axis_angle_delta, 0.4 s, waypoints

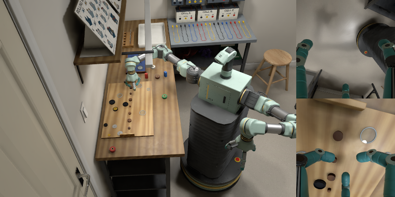R 209 -650 54, 0 0 -100, -37 93 0, 48, tips 0 -32 132, 28 16 132, -27 16 132. L 404 303 213, 0 0 -100, 0 -100 0, 142, tips 0 82 147, 71 -41 147, -71 -41 147. Base. Camera 1277 469 1451, -52 -48 -71, -62 78 -6

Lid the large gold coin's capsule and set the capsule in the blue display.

right position: -7.0 -0.3 -1.3; rotation: -0.95 0.29 0.09 0.1; gripper: 4.8; thumb: 0.0 0.0 0.0; index: -0.1 -0.1 0.0; middle: 0.0 0.0 0.0
left position: 0.0 0.0 0.0
base: 0.0 0.0 0.0
